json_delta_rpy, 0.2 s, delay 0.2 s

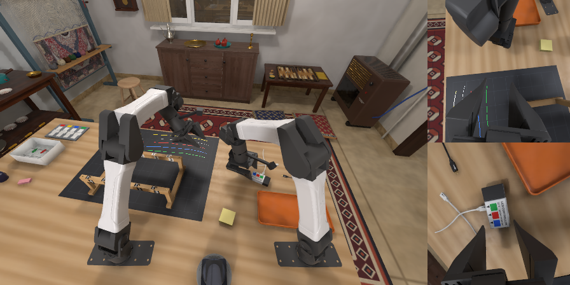R 356 -169 889, 1 -24 -97, -87 47 -13, 58. L 425 57 1011, -20 -56 -80, -90 43 -7, 48. Camera -79 0 1508, 71 0 -71, 1 -100 0

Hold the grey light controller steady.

{"right": {"position": {"x": 0.3, "y": 0.5, "z": -2.2}, "rotation": {"roll": 0.2, "pitch": -0.1, "yaw": 0.0}}}
